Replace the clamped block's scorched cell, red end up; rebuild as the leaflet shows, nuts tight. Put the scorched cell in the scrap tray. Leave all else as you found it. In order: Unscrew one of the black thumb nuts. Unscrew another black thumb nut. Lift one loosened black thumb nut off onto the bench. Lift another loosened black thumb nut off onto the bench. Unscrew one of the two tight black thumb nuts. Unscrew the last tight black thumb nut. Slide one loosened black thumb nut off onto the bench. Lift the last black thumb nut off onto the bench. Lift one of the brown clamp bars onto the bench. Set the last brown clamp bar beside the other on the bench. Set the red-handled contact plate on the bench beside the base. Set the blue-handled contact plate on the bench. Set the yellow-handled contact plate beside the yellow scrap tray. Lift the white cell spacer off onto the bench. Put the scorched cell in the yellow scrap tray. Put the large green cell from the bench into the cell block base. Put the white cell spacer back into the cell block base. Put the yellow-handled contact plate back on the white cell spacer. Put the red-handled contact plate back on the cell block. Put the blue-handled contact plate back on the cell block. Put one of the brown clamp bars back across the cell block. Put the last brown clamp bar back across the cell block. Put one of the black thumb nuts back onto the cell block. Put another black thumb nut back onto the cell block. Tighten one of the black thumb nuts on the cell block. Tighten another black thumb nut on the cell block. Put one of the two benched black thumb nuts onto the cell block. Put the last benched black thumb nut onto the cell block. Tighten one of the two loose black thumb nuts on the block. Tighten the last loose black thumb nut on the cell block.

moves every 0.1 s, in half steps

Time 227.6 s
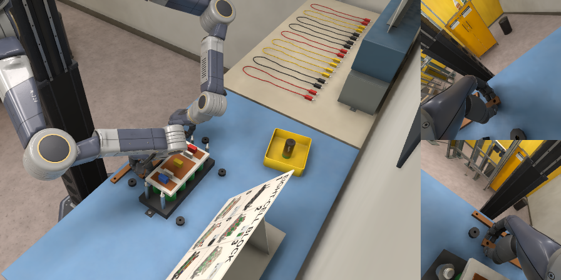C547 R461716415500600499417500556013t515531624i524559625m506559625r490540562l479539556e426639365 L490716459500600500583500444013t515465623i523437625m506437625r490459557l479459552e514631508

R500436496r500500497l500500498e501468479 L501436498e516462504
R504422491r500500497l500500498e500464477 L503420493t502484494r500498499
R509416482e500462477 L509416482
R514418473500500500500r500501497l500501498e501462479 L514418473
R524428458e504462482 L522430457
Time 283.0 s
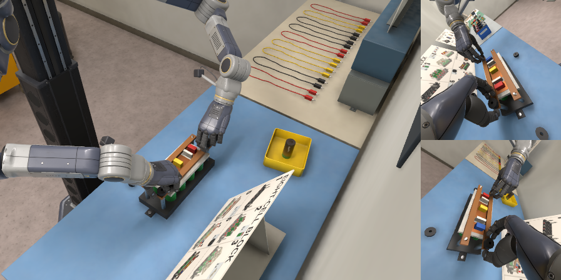C547 R479694383500600499571501571032t514523624i524570626m506570625r490540566l479539559e388635351 L510694428501600501540499592031t515476624i524431625m506430626r490459566l479461559e509634526

R501498503502412501500 L497498501498414499500e456546539
R500498500500414500500 L499498502498414499500
R497498501500412500500 L499500502500412500500
R497498501500408500500e595474514 L501500503500408500500
R498500499500402500500 L500502504501402498500
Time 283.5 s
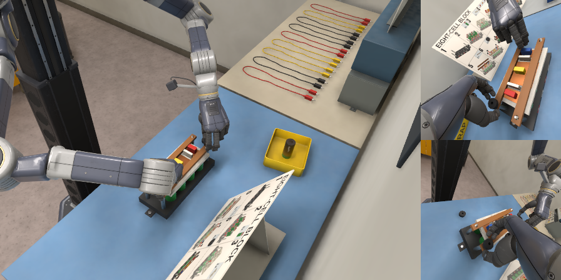C547 R479693383500600500494500600032t514523624i524570626m506570625r490540566l479539559e410630352 L510694428499600500459500591031t515476624i524431625m506430626r490459566l479461559e495649531

R498500499500396500500e608466532 L496502505501394498500
R499500502500390500500 L495502502501388498500
R500498500498388499500 L495502502503386499500e467544394
R498500499498388499500 L497504503504388500500
R498500499497390501500e559472537 L499502502503390499500e510498388
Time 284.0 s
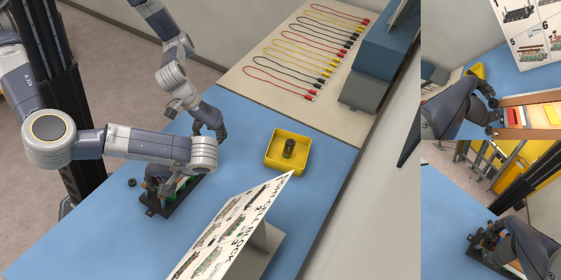C547 R480693383501600500411500546032t514523624i524570626m506570625r490540566l479539559e434622362 L510694429500600499401500511031t515476624i524431625m506430626r490459566l479461559e483664508

R497500501497420501500 L496502500503418499500
R497500501500464500500 L496500500503462499500
R497500501500492500500
hold
Rt501501500i500498500m500499500 Lt500499500i500501500m500501500
